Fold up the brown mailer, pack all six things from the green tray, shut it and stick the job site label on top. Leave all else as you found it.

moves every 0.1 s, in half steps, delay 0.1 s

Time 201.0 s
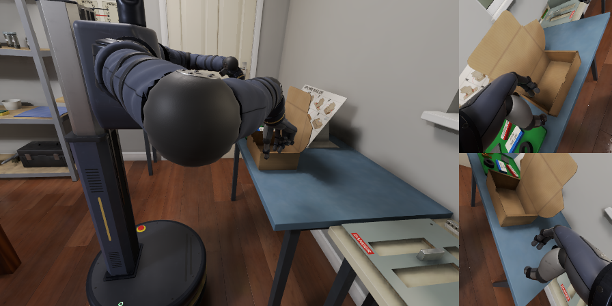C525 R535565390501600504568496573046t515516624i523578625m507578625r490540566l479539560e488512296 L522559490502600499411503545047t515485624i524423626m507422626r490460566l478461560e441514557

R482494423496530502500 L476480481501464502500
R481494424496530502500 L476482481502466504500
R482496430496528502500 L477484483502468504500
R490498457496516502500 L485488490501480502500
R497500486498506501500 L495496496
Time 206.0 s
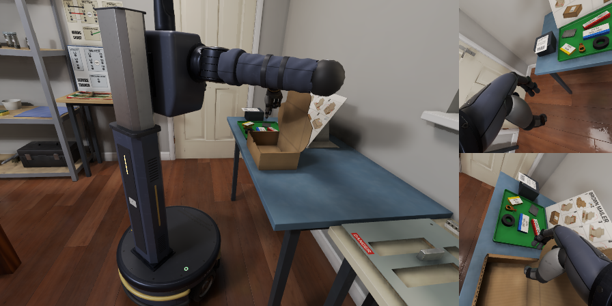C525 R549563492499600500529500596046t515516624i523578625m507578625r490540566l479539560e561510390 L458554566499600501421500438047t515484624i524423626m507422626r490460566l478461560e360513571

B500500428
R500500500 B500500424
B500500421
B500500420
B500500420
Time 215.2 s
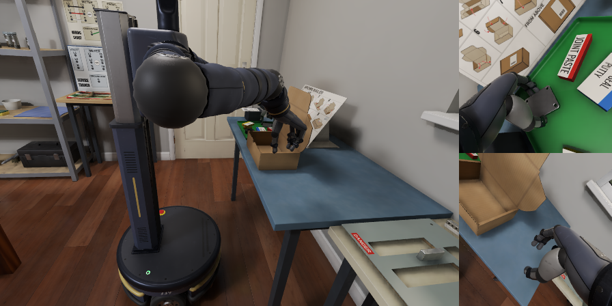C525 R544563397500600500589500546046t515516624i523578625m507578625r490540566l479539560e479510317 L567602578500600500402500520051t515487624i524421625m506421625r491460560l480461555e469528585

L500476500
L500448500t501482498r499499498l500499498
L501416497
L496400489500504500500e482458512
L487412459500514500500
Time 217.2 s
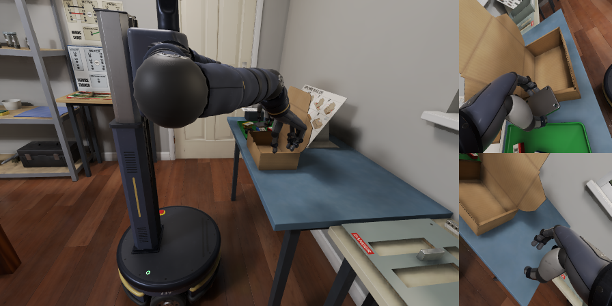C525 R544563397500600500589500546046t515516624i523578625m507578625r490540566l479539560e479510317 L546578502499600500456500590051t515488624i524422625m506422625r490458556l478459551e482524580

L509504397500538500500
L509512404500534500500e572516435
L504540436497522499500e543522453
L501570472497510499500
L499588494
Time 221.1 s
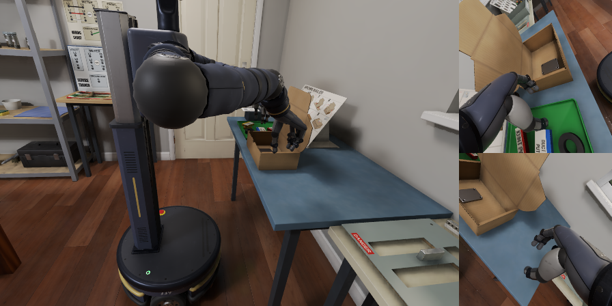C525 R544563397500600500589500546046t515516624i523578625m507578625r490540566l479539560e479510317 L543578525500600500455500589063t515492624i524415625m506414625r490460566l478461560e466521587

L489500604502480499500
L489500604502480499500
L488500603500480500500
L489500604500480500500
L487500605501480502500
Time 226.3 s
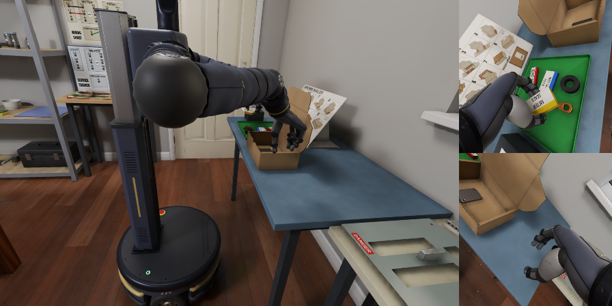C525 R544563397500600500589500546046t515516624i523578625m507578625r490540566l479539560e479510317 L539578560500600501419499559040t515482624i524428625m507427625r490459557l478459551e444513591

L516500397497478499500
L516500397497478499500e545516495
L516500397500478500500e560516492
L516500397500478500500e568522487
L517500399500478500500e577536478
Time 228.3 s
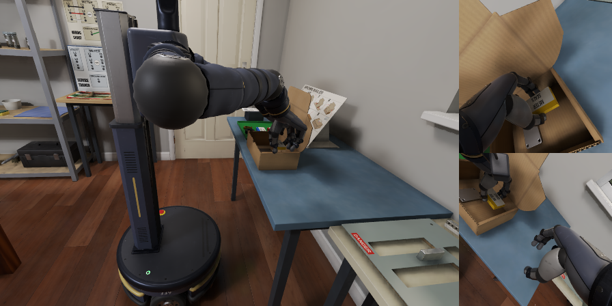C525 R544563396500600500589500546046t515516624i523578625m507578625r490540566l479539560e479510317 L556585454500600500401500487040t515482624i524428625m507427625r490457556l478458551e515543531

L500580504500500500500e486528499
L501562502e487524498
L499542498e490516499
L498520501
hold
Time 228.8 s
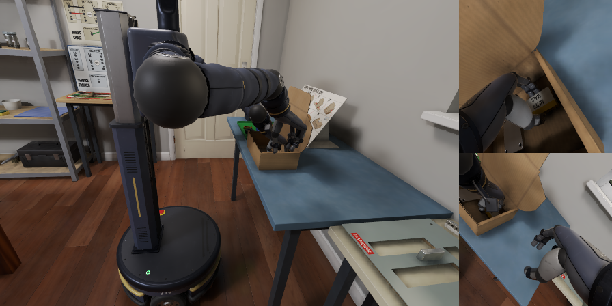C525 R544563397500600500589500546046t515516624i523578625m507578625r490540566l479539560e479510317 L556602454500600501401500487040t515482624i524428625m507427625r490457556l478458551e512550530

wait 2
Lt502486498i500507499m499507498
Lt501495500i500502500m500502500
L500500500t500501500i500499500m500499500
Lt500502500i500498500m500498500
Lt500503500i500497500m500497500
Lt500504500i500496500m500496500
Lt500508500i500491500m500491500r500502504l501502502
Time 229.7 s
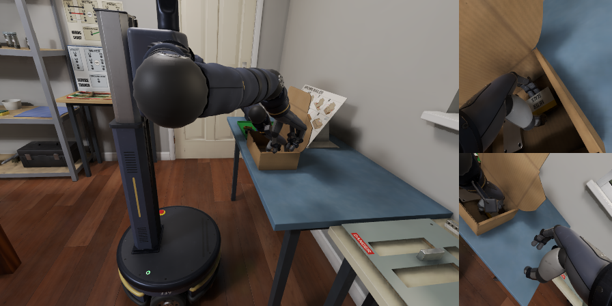C525 R544563397500600500589500546046t515516624i523578625m507578625r490540566l479539560e479510317 L556602454500600500401500487045t515485625i524425626m507425625r490457556l478458551e512550530

Lt500505500i500491500r500501504l500501503
Lt500502500i500494500r500502507l501502506
Li500499500m500497500
Lr500500504l500501502
Lr500500502l500500502
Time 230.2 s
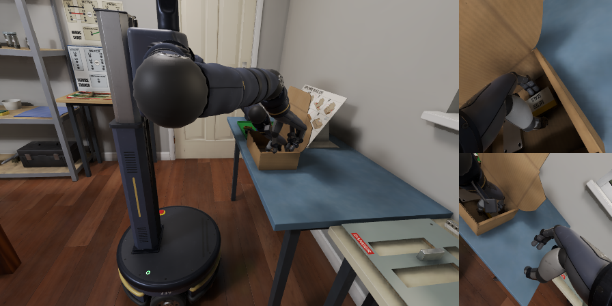C525 R544563397500600500589500546046t515516624i523578625m507578625r490540566l479539560e479510317 L556602454500600500401500487059t515490625i524416626m507416625r490460563l479461557e512550530

L500496500r500500502
L500476500m499499500
L500450500m499500500r500500502l500500502
L501424502m500501500
L498408505e520460507
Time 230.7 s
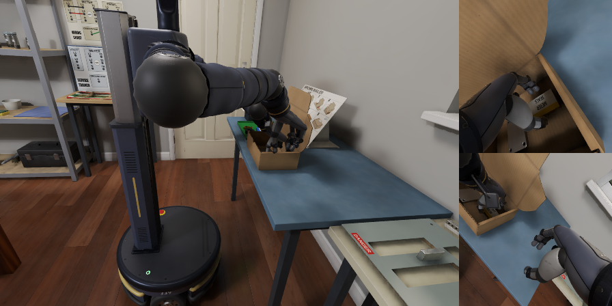C525 R544563397500600500589500546046t515516624i523578625m507578625r490540566l479539560e479510317 L556597454500600500401500487059t515490625i524417626m506415625r490459565l478461559e513548530

L494414526e513458527
L491434553l501500500e498466549
L486462578e479480573
L484488596500502500500e461488590
L483500601e449490594
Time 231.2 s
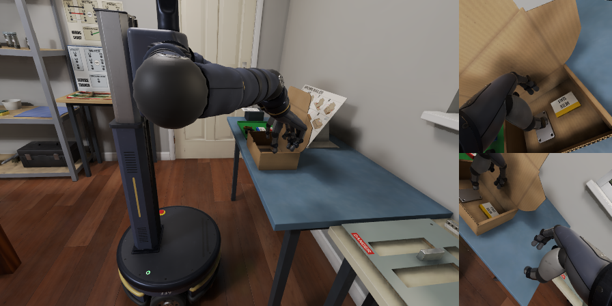C525 R544563397500600500589500546046t515516624i523578625m507578625r490540566l479539560e479510317 L554578465500600500401500487058t515490625i524417626m506416625r490459566l479461560e513539541

L483500601e441490592
L483500601e436484588
L484500600500502500500e429476587
L483500601
L483500601
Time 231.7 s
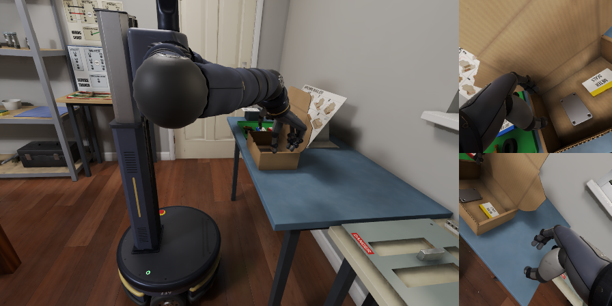C525 R544563397499600500589500546046t515516624i523578625m507578625r490540566l479539560e479510317 L550578492501600500401501489058t515490625i524417626m506416625r490459566l479461560e496535566

L487500601501502502500
L490500602
L496500600
L503500601
L515500601500502500500
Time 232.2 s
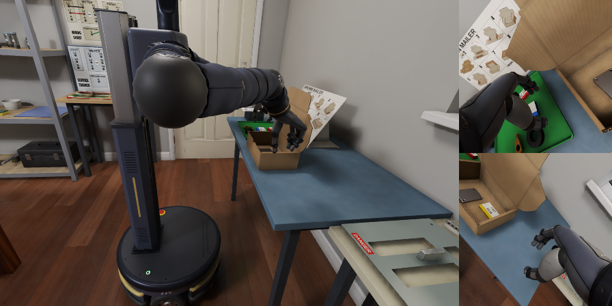C525 R544563397500600500589500546046t515516624i523578625m507578625r490540566l479539560e479510317 L546578520500600501400500490058t515490625i524417626m506416625r490459566l479461560e473528583

L525500598
L530500595e465470515
L531500590e474480510
L519498556499500498500e486494503
L505500518e494498501
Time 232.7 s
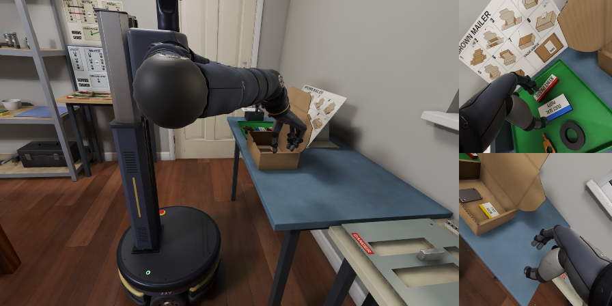C525 R544563397500600500589500546046t515516624i523578625m507578625r490540566l479539560e479510317 L554578549500600500400500491058t515490625i524417626m506416625r490459566l479461560e460521589

L500500500e500498500
hold
hold
L499534498500502500500t500502500i500498500m500498500
L500568496
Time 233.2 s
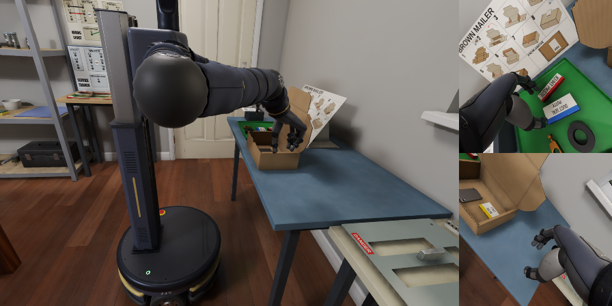C525 R544563397500600500589500546046t515516624i523578625m507578625r490540566l479539560e479510317 L554578549501600500400501491058t515490625i524417626m506416625r490459566l479461560e460521588

L499578494501502502500
L497572495
L498556496
L499540498
L500532500
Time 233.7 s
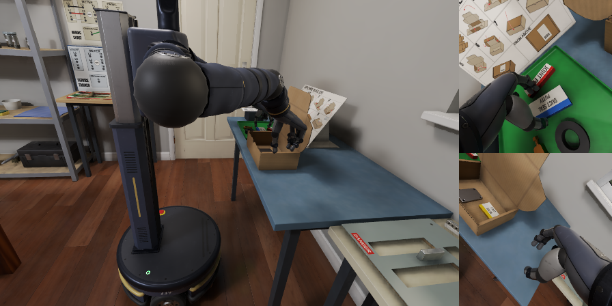C525 R544563397500600500589500546046t515516624i523578625m507578625r490540566l479539560e479510317 L554597548500600500400500493062t515492625i524415626m506415625r490459566l479461560e463527587

L500530500
L500520500
hold
hold
hold
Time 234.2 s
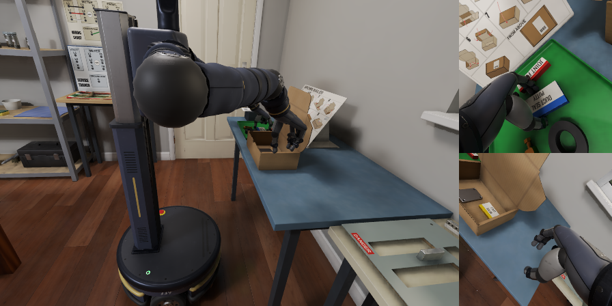C525 R544563397500600500589500546046t515516624i523578625m507578625r490540566l479539560e479510317 L554602548500600500400500493062t515492625i524415626m506415625r490459566l479461560e463529586

hold
hold
L498498501
hold
L500498500
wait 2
Lt500497500i500503500m500504500
Li500504500m500505500
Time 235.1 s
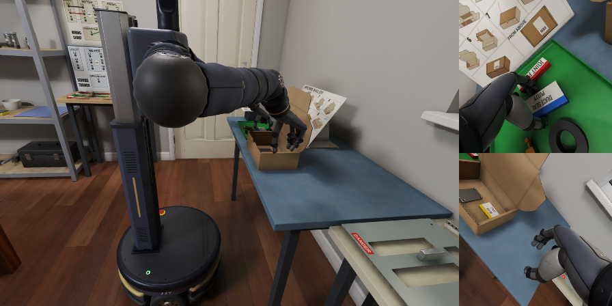C525 R544563397500600500589500546046t515516624i523578625m507578625r490540566l479539560e479510317 L554602548500600500400500493061t515492625i524416626m506415625r490459566l479461560e463529586

Lt500496500i500504500m500505500
Lt500496500i500505500m500505500
Lt500496500i500505500m500505500
Li500506500m500505500
Lt500502500i500506500m500505500
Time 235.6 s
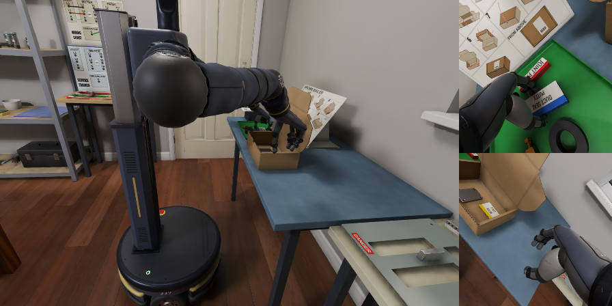C525 R544563397500600500589500546046t515516624i523578625m507578625r490540566l479539560e479510317 L553602548500600500400500493049t515487625i524422626m506423625r490459566l479461560e463529586

Li500506500m500501500
Lt501494499i499503499m500502499r500500499l500500499
Lt501484498i499503499m500505498r500500497l500500497
Lt502478497i499505499m500508498
Lt501482497i499507499r500500497
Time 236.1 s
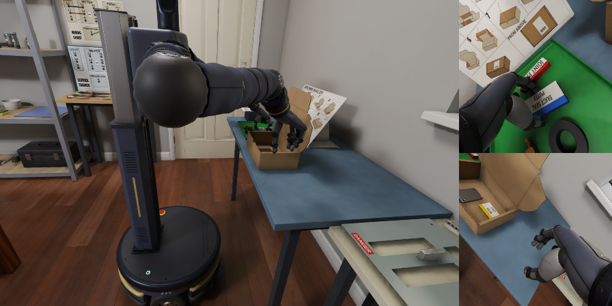C525 R544563397500600500589500546046t515516624i523578625m507578625r490540566l479539560e479510317 L553602548500600500400500493045t515485624i524425625m507425625r490459564l479461557e463529586

Lt501481497i499510498m499510498r500500497l501499498
Lt501482497l501499498
Lr500500497l501499498
L500494500r500500497l500500498
L500474500
L500446500t500482497r500499497l500500498
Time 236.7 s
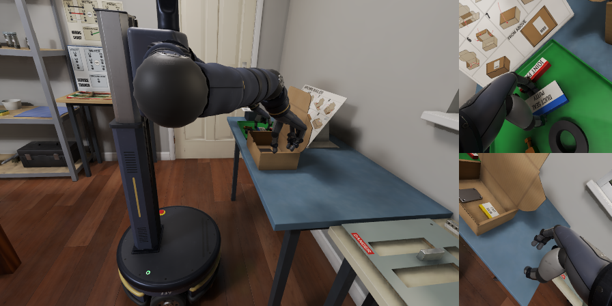C525 R544563397500600500589500546046t515516624i523578625m507578625r490540566l479539560e479510317 L553601548500600500400500493045t515485624i524425625m506425625r490459560l479460554e463529586

L499418498500502500500
L497402490500508500500
L487418468500518500500r499499498l500499498e491464509
L480444447498530501500e496478505
L477470437498536501500e501490502
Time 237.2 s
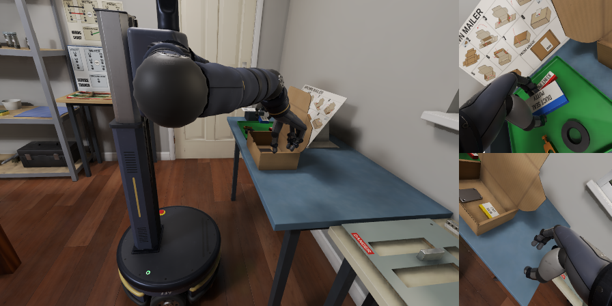C525 R544563397500600500589500546046t515516624i523578625m507578625r490540566l479539560e479510317 L552580543500600501400500503045t515485624i524425625m506425625r490458557l479459552e460521588

L479490436500538500500
L483498436500538500500
L488498436498538501500
L490498437498538501500
L495498437500538500500
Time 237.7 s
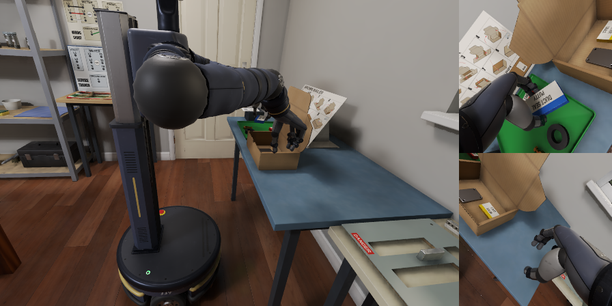C525 R544563397500600500589500546046t515516624i523578625m507578625r490540566l479539560e479510317 L547578528500600500406500534045t515485624i524425625m506425625r490458556l478459551e463521588

L500500438499536498500
L503500439497536499500
L504500441498538501500
L506498440500538500500
L510498440500536500500
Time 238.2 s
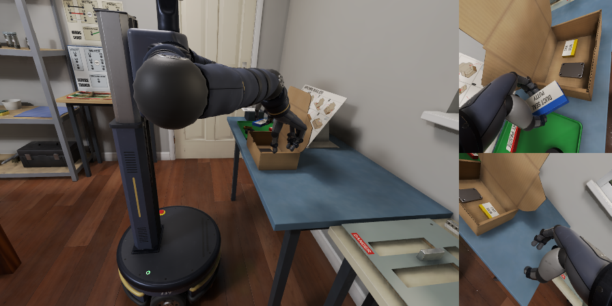C525 R544563397500600500589500546046t515516624i523578625m507578625r490540566l479539560e479510317 L547578511500600500424500565045t515485624i524425625m506425625r490458556l478459551e473524584

L510498440500536500500
L510498440500538500500
L510498440498538501500
L511498441498536501500
L511498441499536498500e553504459
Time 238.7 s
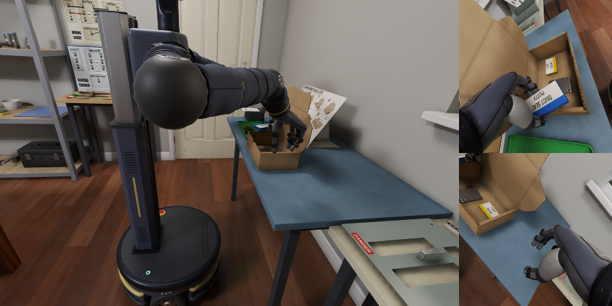C525 R544563397500600500589500546046t515516624i523578625m507578625r490540566l479539560e479510317 L549577494500600500452500588045t515485624i524425625m506425625r490458556l478459551e488528576

L512498439499538498500
L511504441500536500500
L507532455500528500500
L506558469500520500500
L501578486
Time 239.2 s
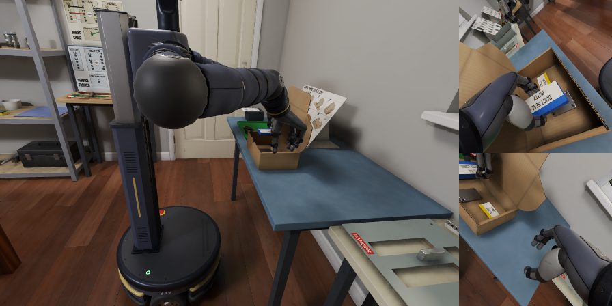C525 R544563397500600500589500546046t515516624i523578625m507578625r490540566l479539560e479510317 L552582478500600500485500599045t514485624i524425625m506425625r490458556l478459551e502533562

L500582496
L500566500499500498500e495526491
L500542500
L500518500
hold
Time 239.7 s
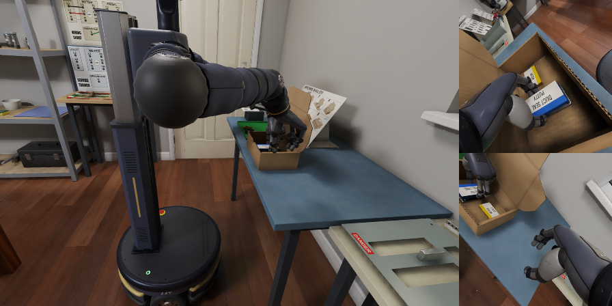C525 R544563397500600500589500546046t515516624i523578625m507578625r490540566l479539560e479510317 L553598476500600499488501599045t514485624i524425625m506425625r490458556l478459551e501539560

Lt499482497m500510497r500499500
L498500501
hold
hold
hold
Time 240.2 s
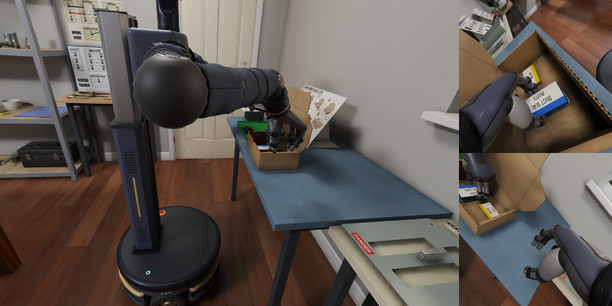C525 R544563397500600500589500546046t515516624i523578625m507578625r490540566l479539560e479510317 L553599476500600499488501599045t513485624i524426625m506425625r490457556l478459551e501540560

hold
Lt502482497i500508499
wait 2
L500500500t501491499i499504499m500505498
Lt499500500i499500500m499500500
Lt499501500i500498500m500498500
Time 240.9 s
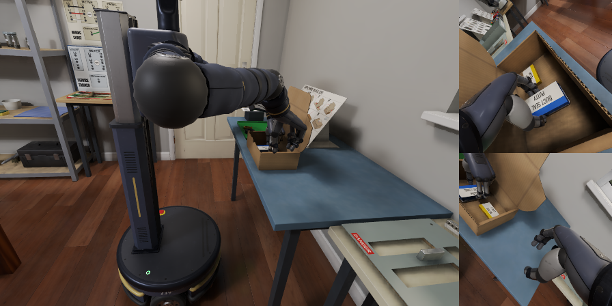C525 R544563397500600500589500546046t515516624i523578625m507578625r490540566l479539560e479510317 L553599476500600499488501599046t514486624i524426625m506425625r490457556l478459551e501540560

Lt499502500i500497500m500497500
Lt500503500i500496500m500496500
Lt501507500i500491500m500491500r500501502l500501501
Lt501509500i500489500m500489500r500501504l500502505
Lt501506500i500491500l500501504
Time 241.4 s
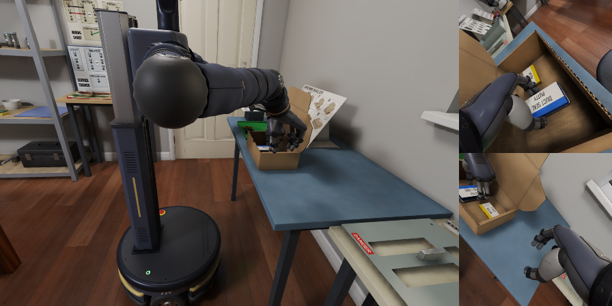C525 R544563397500600500589500546046t515516624i523578625m507578625r490540566l479539560e479510317 L553599476500600499488501599062t514493624i524416626m506416625r490458558l478460552e501540560

Lt501502500r500501506l500501503
Ll500500502
Lr500501505
Lr500501503l501500502
L498486501r500500502
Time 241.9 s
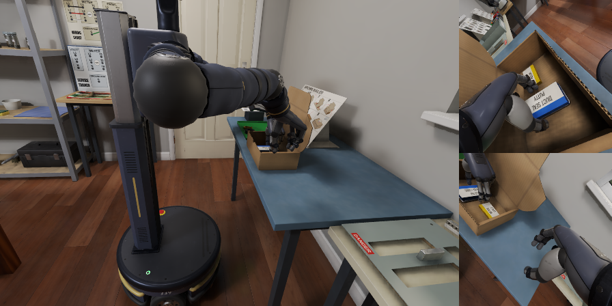C525 R544563397500600500589500546046t515516624i523578625m507578625r490540566l479539560e479510317 L553599476500600499488501599069t514496624i524412626m506412625r490459565l478460556e501540560

L498462501r500500501l501500502
L499432503500498500500
L500410504500496500500l500500502
L498416513501488502500
L496444525501474502500e483464532
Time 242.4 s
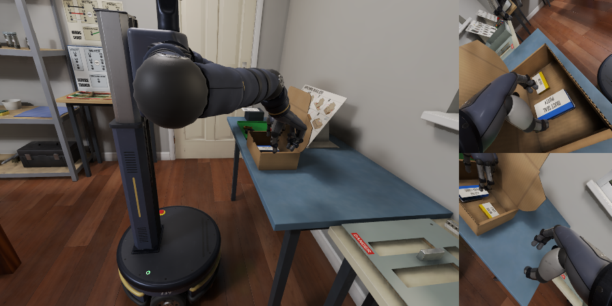C525 R544563397500600500589500546046t515516624i523578625m507578625r490540566l479539560e479510317 L552583477501600499485501599069t515495624i524412626m506411625r490460566l479461559e501534562

L493472533500466500500
L493490536500462500500
L493498536500462500500
L493500536500464500500
L493500533500464500500
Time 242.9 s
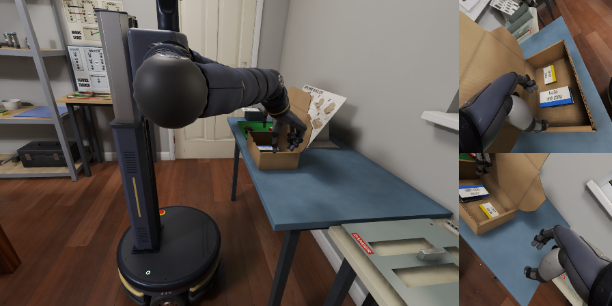C525 R544563397500600500589500546046t515516624i523578625m507578625r490540566l479539560e479510317 L551578487500600500453500589069t515495624i524412626m506411625r490460566l479461559e494528571

L493500533500464500500
L494498535500464500500
L494498538500464500500
L493500536500462500500
L493502536501462502500
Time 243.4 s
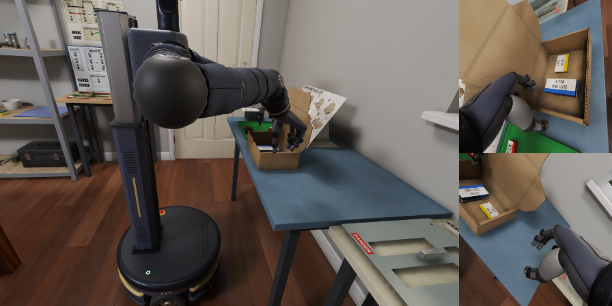C525 R544563397500600500589500546046t515516624i523578625m507578625r490540566l479539560e479510317 L549578496501600500426501567069t515495624i524412626m506411625r490460566l479461559e485527578

L494500535501464502500
L494500535500464500500
L493500533500464500500
L493500536500464500500e482496508
L492500534502464499500e482494510
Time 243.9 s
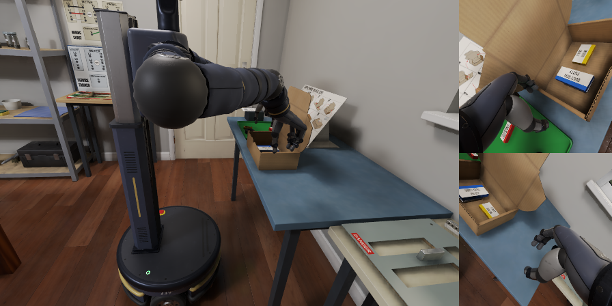C525 R544563397500600500589500546046t515516624i523578625m507578625r490540566l479539560e479510317 L547578507500600499406500534069t515495624i524412626m506411625r490460566l479461559e477527582

L492500534503464501500
L493500533501464502500
L493500533500462500500
L492500534500462500500
L491500533500464500500
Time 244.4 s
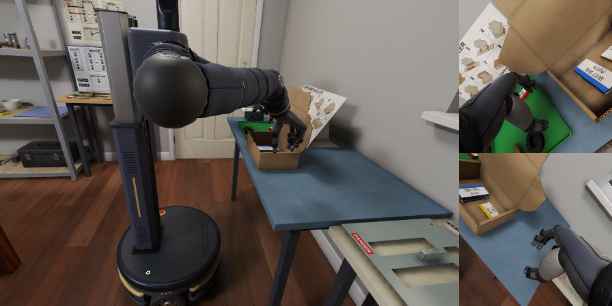C525 R544563397500600500589500546046t515516624i523578625m507578625r490540566l479539560e479510317 L545578517500600500400500499069t515495624i524412626m506411625r490460566l479461559e473527583

L491500530500464500500
L492500532501464502500
L492500532501464502500
L491500530502464499500
L490500528502464499500
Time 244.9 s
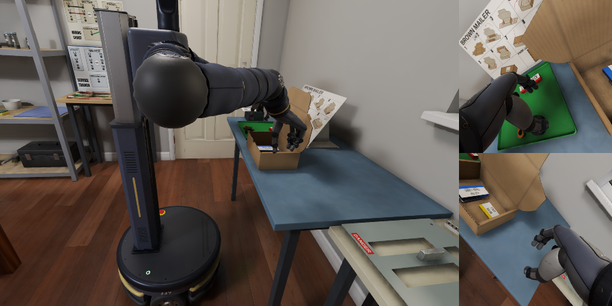C525 R544563397500600500589500546046t515516624i523578625m507578625r490540566l479539560e479510317 L543578525500600500406500465069t515495624i524412626m506411625r490460566l479461559e472528583

L489500526501464502500e508498498
L489500526501464502500
L489500526500464500500
L488502525500462500500
L488500525501462502500
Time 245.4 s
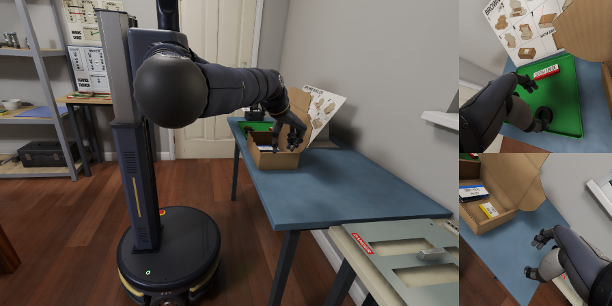C525 R544563397500600500589500546046t515516624i523578625m507578625r490540566l479539560e479510317 L540578532500600500422500438069t515495624i524412626m506411625r490460566l479461559e473529583

L488500525501464502500
L488500525500464500500
L488500525500464500500
L488500525501464502500
L490500519501472502500
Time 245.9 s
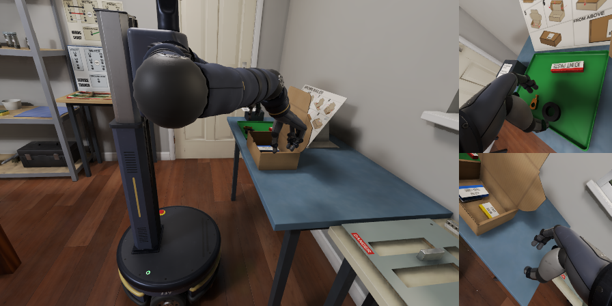C525 R544563397500600500589500546046t515516624i523578625m507578625r490540566l479539560e479510317 L537578540500600500451500413069t515495624i524412626m506411625r490460566l479461559e475531582

L496500509500486500500
hold
hold
L497528499502486499500t500501500i500499500m500499500
L494558501502472499500e515524485
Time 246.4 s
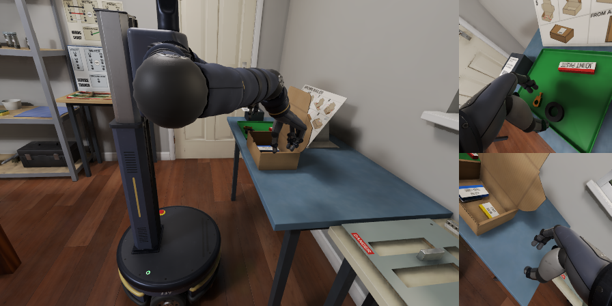C525 R544563397500600500589500546046t515516624i523578625m507578625r490540566l479539560e479510317 L536580541500600500461500408069t515496624i524411626m506411625r490460566l479461559e476533581

L494572501500468500500i500499500
L495568503500470500500
L496558500500480500500
L498544501502490499500
L498536501
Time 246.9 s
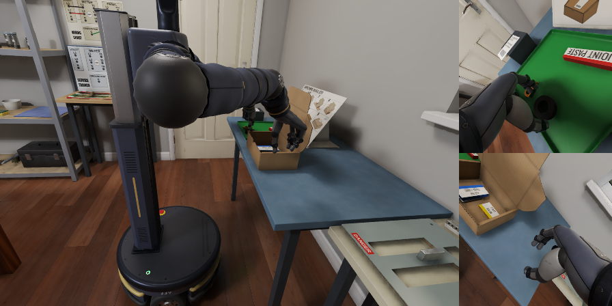C525 R544563397500600500589500546046t515516624i523578625m507578625r490540566l479539560e479510317 L535596541500600500481500402070t514496624i524411626m506411625r490460566l479461559e478540577

L500532500500500500500
L500520500
hold
hold
hold
L500500500
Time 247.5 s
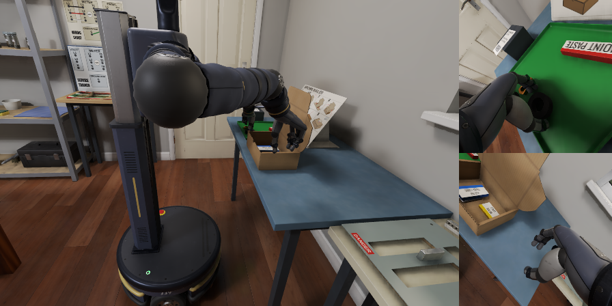C525 R544563397500600500589500546046t515516624i523578625m507578625r490540566l479539560e479510317 L535601541500600501482501402070t514496624i524411626m506411625r490460566l479461559e478543576

Lt501496500i500504500m500504500
Lt501495500m500505500
Lt500495500i500504500m500505500
Lt500495500i500504500m500505500
Lt500495500i500505500m500505500
Lm500505500
Lt500496500i500505500m500505500
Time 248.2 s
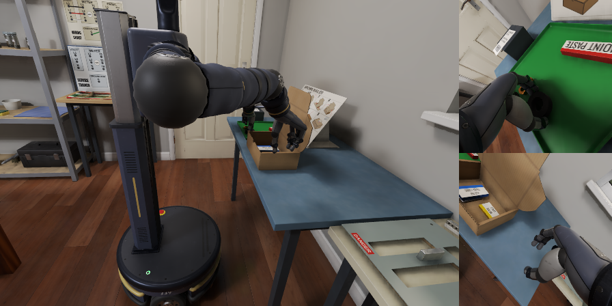C525 R544563397500600500589500546046t515516624i523578625m507578625r490540566l479539560e479510317 L535601541500600501482501402057t515490624i524417626m506418625r490460566l479461559e477543576

Lt500496500i500505500m500505500
Lt500501500i500505500m500501500
Lt500498500i500501500m500501500
Lt500490499i500503499m500503499r500500498l500500499
Lt501482498i499506499m500507498r500500497l501500497
Lt501481498i499508499m500508498
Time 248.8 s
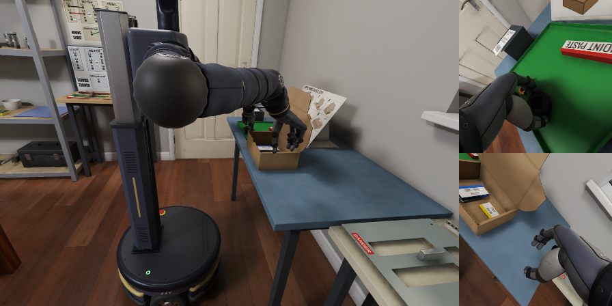C525 R544563397500600500589500546046t515516624i523578625m507578625r490540566l479539560e479510317 L535601541500600501482501402050t515487624i524421625m506422625r490460565l478461559e477543576

Lt501482497i499510499m500510498r500500497
Lr500500497l500500498
Ll500500498
Lr500500497l500500498
L500496500t501482498m500509498l501499498
L500474500r500499497l500499498
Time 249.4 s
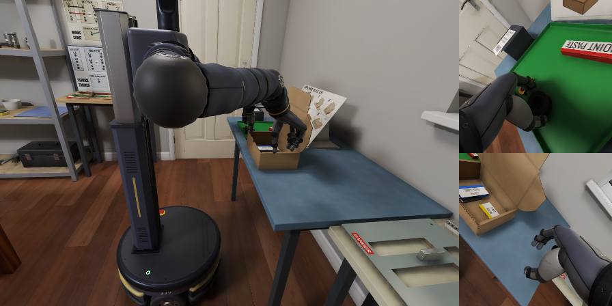C525 R544563397500600500589500546046t515516624i523578625m507578625r490540566l479539560e479510317 L535601541500600501482501402049t515486624i524422625m506423625r490460560l479460554e478543576

L499448498
L500422496r500499498l500499498e512466509
L501410490e530428513
L506420462500504500500e559406499
L511442430500506500500r499499499l500499499e580412476
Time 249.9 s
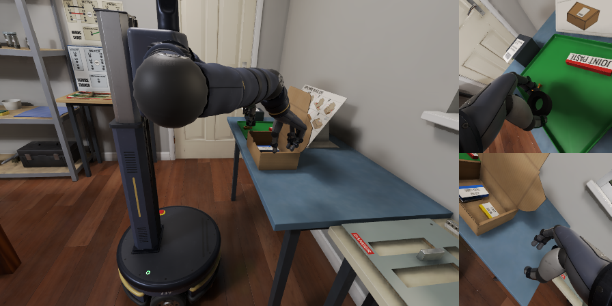C525 R544563397500600500589500546046t515516624i523578625m507578625r490540566l479539560e479510317 L535586540500600501481501402049t515487624i524422625m506423625r490459557l479459552e481534578

L515468407501508502500e590440452
L519488398499510503500e589462435
L518498396499510503500t502481497r500499499e583478427
L517500395500510500500e578480418
L516500393500510500500e574466411
